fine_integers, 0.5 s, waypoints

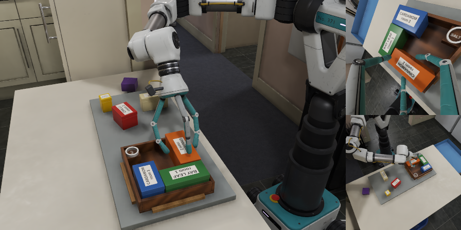R 570 -18 82, 9 52 -85, -16 -83 -53, 81, tips 0 -47 200, 41 24 199, -41 24 199. Base. Camera 920 570 645, -40 -73 -55, -88 48 -1
56995,-1845,8207,-25728,2373,-609,8124,0,-4671,19951,4088,2356,19937,-4072,2382,19919,0,0,0

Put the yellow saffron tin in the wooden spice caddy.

57092,-2543,10765,-25829,2715,-717,6081,0,-3856,19947,3328,1899,19961,-3225,1825,19897,4,-18,1
